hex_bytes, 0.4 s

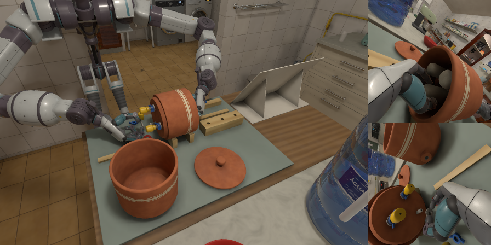R -174 587 681, 84 12 54, 31 70 -64, 11, tips 25 35 133, 26 78 136, 8 55 81. L -15 570 735, -86 37 -36, -43 -14 89, 41, tips 22 -28 153, 30 -88 154, 6 -90 154. Base. Camera 656, 1 64 77, 100 -2 0

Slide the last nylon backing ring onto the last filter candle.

800800800800800800FFF800800800800800800800800800812805837800800800C77800800800800800800800800800800800800
